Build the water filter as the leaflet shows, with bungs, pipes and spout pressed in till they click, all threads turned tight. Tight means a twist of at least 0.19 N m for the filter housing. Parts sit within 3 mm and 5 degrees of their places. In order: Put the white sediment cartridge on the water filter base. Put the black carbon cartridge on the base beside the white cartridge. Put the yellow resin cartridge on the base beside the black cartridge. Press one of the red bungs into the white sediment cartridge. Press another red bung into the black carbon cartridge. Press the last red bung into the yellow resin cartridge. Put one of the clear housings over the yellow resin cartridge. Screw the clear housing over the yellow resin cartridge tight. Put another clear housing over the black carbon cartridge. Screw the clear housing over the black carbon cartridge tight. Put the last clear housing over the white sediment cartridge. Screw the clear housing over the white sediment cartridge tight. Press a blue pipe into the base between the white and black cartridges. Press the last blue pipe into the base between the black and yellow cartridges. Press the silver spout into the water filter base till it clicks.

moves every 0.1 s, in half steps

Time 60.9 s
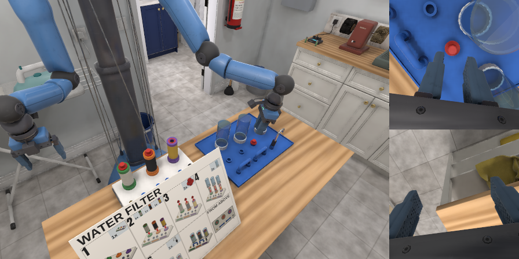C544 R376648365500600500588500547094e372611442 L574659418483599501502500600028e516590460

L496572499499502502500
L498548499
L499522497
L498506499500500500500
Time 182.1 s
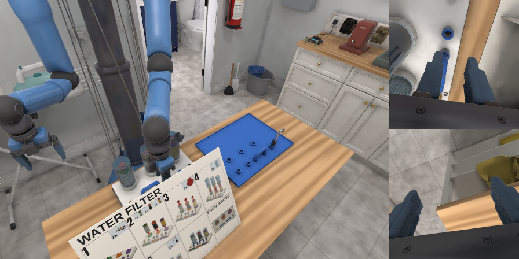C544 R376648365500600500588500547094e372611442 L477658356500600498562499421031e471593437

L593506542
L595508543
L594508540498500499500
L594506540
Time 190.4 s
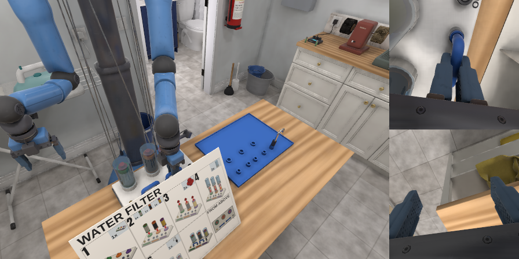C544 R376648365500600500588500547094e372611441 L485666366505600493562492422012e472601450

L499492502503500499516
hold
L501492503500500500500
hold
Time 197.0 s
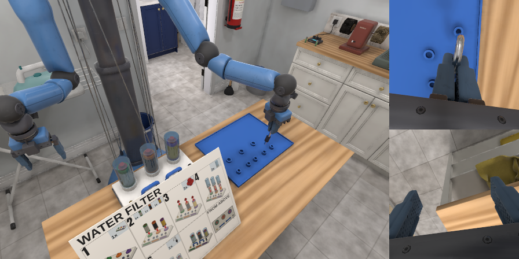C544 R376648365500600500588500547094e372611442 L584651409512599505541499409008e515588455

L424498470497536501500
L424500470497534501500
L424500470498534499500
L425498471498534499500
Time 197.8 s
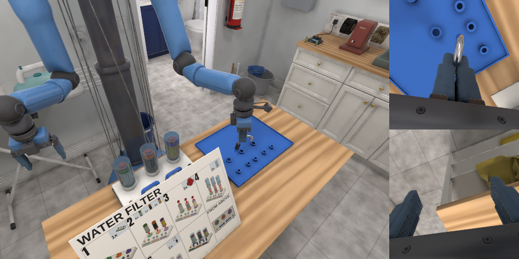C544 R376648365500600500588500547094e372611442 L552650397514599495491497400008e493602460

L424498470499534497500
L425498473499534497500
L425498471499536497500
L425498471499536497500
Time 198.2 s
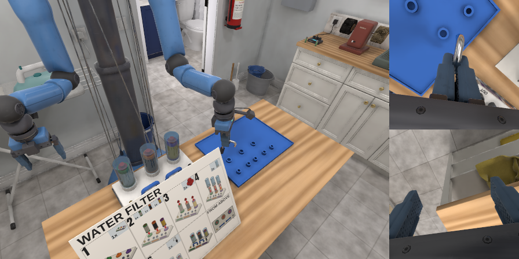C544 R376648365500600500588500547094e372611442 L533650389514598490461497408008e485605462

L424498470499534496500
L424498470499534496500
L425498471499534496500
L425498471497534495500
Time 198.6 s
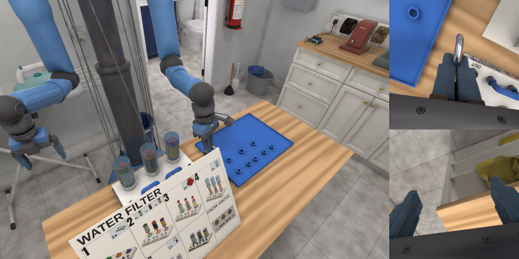C544 R376648365500600500588500547094e372611442 L516649383515598486438498422008e478606464

L427498471497532495500
L434498476499530496500
L449498481499524497500
L467500487499516497500
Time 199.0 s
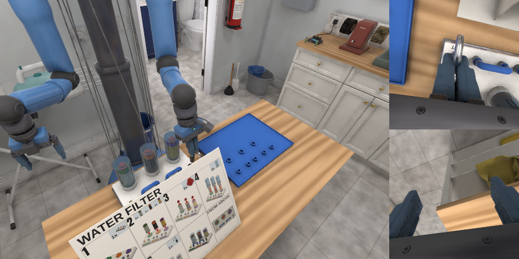C544 R376648365500600500588500547094e372611442 L504649378515597482424500435008e474607464

L484500492
L496500499500502500500
hold
hold
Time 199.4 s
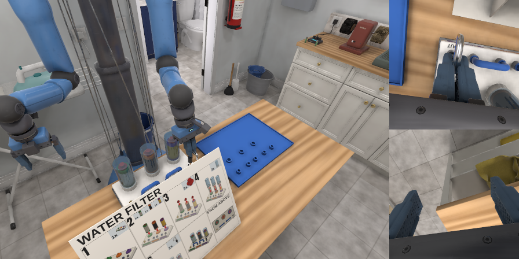C544 R376648365500600500588500547094e372611442 L502649377515597481422500438008e474607464

L500498500
hold
hold
L499498502
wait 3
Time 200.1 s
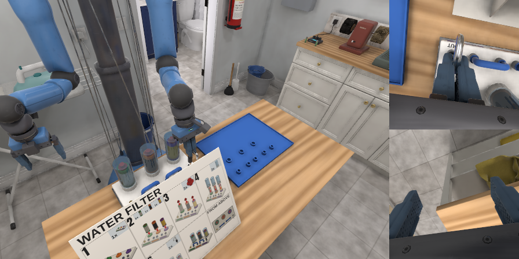C544 R376648365500600500588500547094e372611442 L502649377515597481422500438008e474607464

L503502499505500504500
L503506499510500508500
L501514498
L500520500
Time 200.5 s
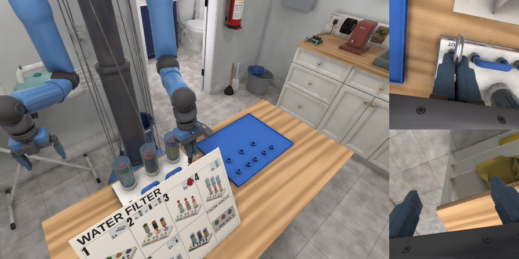C544 R376648365500600500588500547094e372611442 L502651377512598486422500438008e475606462

L499512502
L499510502500500500500
hold
hold
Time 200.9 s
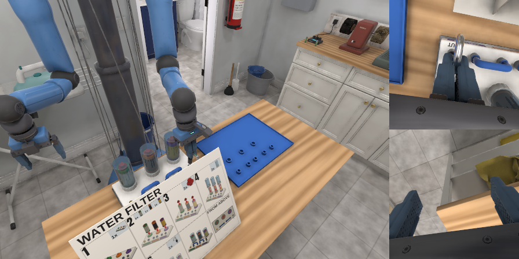C544 R376648365500600500588500547094e372611442 L502651377512598485422501438008e475606461

hold
hold
hold
L499508502
L499506504
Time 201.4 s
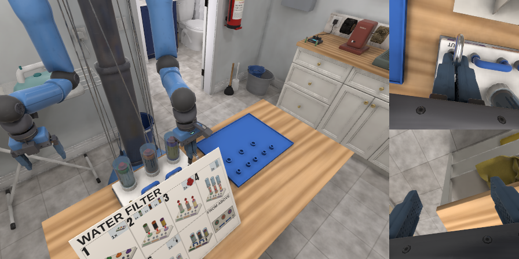C544 R376648365500600500588500547094e372611442 L502651377512598486422501438008e475606461

hold
L499508504
L501508503
hold
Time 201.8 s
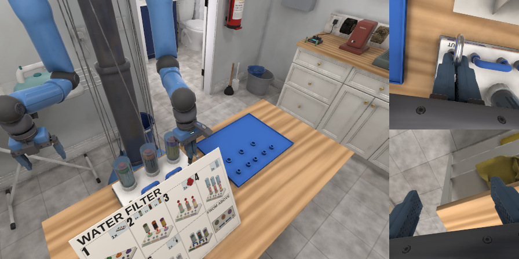C544 R376648365500600500588500547094e372611442 L502651377512598485422500438008e475606462

L502506501
hold
L500508500
L499508497
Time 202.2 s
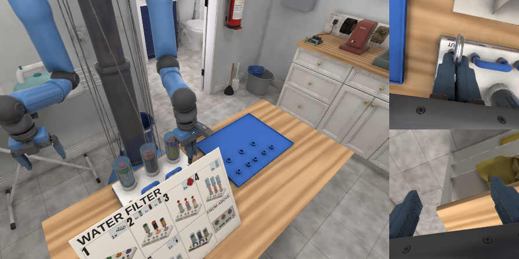C544 R376648365500600500588500547094e372611442 L502651377512598486422500438008e475606461

L498506499
L497506501
L496506501
L495508503
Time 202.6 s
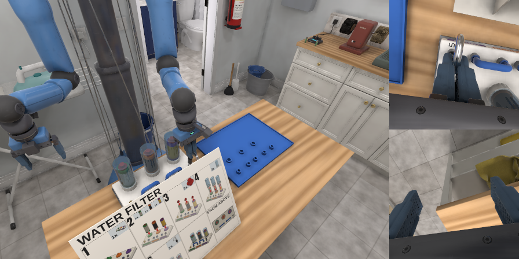C544 R376648365500600500588500547094e372611442 L502651377513598486422501438008e475606461

hold
L496506505
hold
L498508506
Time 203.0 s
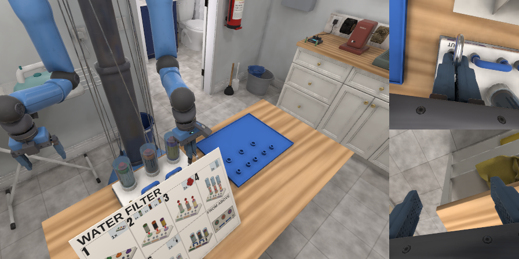C544 R376648365500600500588500547094e372611442 L502651377513598485422501438008e474606462

hold
L500508506
L502508507
hold
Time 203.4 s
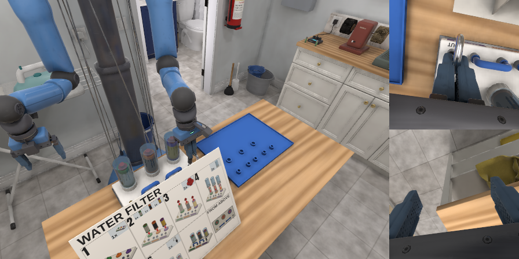C544 R376648365500600500588500547094e372611442 L502651377512598484422500438008e475606462

L503508505
L505508504
hold
L504508501
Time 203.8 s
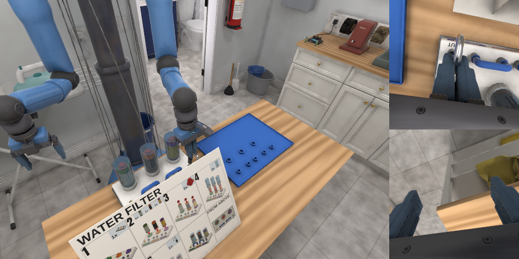C544 R376648365500600500588500547094e372611442 L502651377511598485422499438008e475606462

L504508499
hold
L505506497
L503508497
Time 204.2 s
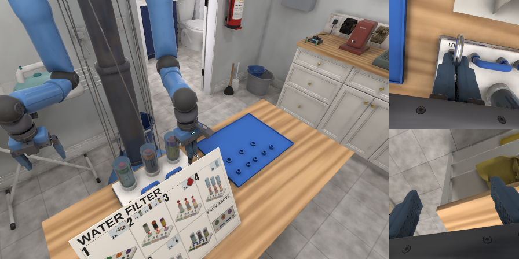C544 R376648365500600500588500547094e372611442 L502651377511598486422500438008e475606461

L499506496
L499504502
L501502503
L501504503499500502500
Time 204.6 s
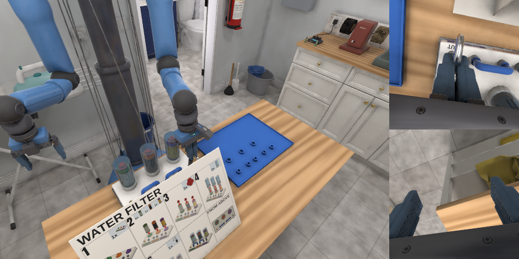C544 R376648365500600500588500547094e372611442 L503653376512598486422500438008e475606461

L499506502
L499510502
L500510500
L500508500499500502500
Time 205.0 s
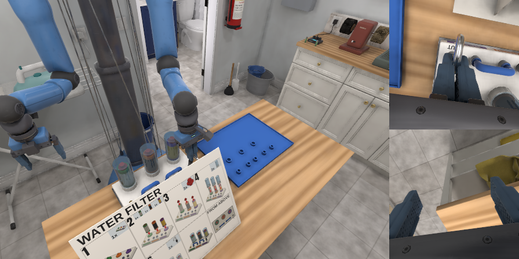C544 R376648365500600500588500547094e372611442 L503654376511598485422500438008e475606462

L500510500
hold
L500512500
hold
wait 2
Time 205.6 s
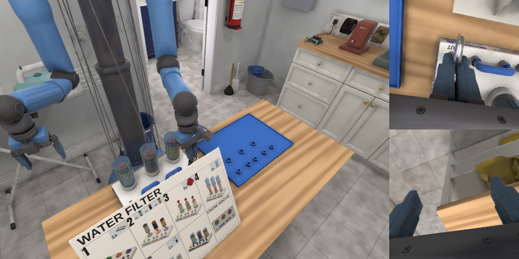C544 R376648365500600500588500547094e372611442 L503655376511598484422499438008e475606462

hold
hold
L501500498500500500500
hold
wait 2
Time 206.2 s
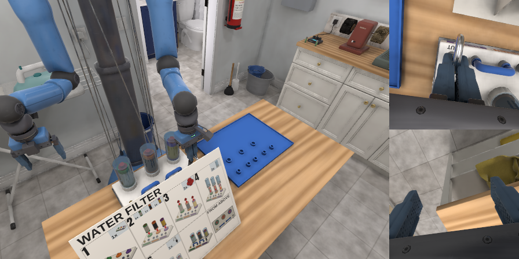C544 R376648365500600500588500547094e372611442 L503655376511598485422499438008e475606462

hold
L503512499
L503524499
L503534497
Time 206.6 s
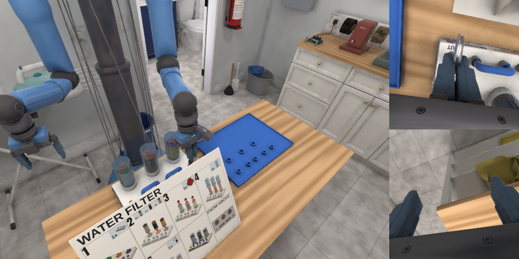C544 R376648365500600500588500547094e372611442 L503655376511598485422499438008e475606462

L503540497
L503542497
hold
hold
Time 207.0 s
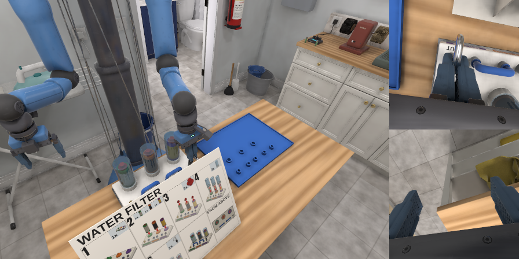C544 R376648366500600499588500547094e372611442 L503655376512598483422499438008e475606462

L503544499
L503546499
hold
hold
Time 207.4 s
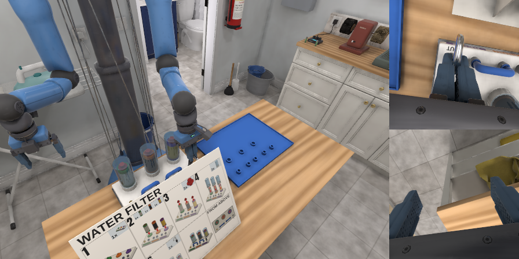C544 R375647366500600499588500547094e372611442 L503655376513598483422499438008e475606462

hold
L503534499
L503522499
L502510501
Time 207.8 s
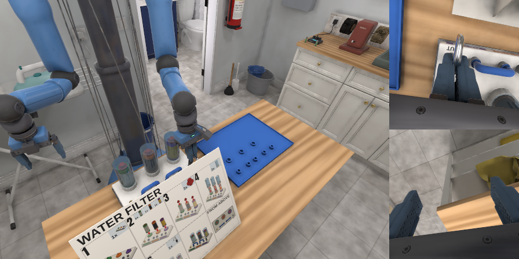C544 R376648365500600500588500547094e372611442 L503655376512598483422499438008e475606462

L502500501
L500498500
hold
hold
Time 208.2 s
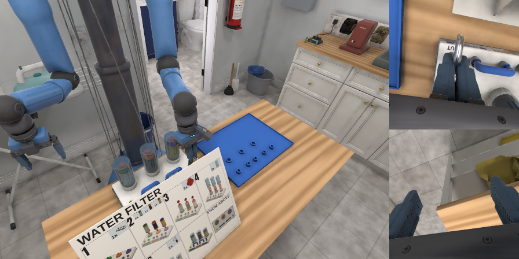C544 R376648365500600500588500547094e372611441 L503655376512598484422499438008e475606462

L503490499
L503484499
L501482498
hold
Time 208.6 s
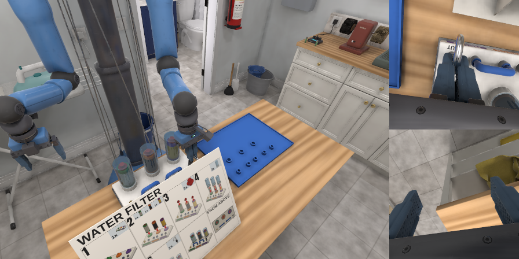C544 R376648364500600500588500547094e372611442 L503655376511598485422499438008e475606462

hold
hold
L503488499
L503492499
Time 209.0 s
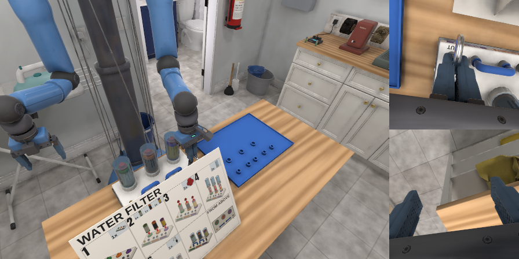C544 R376648365500600500588500547094e372611442 L503655376511598485422499438008e475606462

L501498498
L501504498
L503510499
L503516499
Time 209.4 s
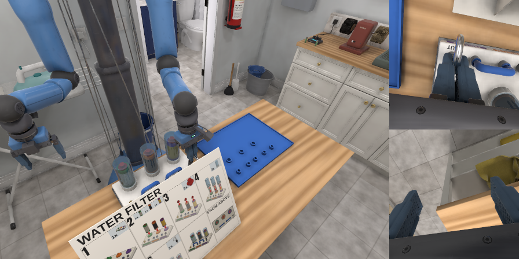C544 R376648365500600500588500547094e372611442 L503655376511598485422499438008e475606462

L503514499
L503512499
L502510501
hold
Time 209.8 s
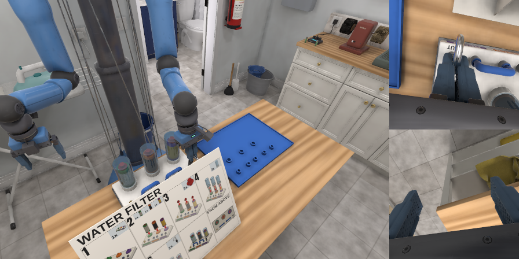C544 R376648365500600500588500547094e372611442 L503655376511598484422499438008e475606462

L500508500
hold
L499508502
L500508500
hold
hold
L499508502
hold
hold
L499508502502502501500
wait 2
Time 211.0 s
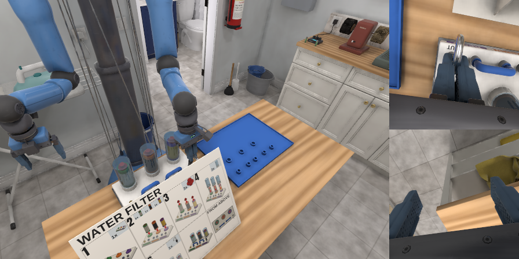C544 R376648365500600500588500547094e372611442 L502655376511598484422499438008e475606462

L499510504503500503500
L499512504
L499514504
L501514504
L501512504
L503510505506500502500
L503510503
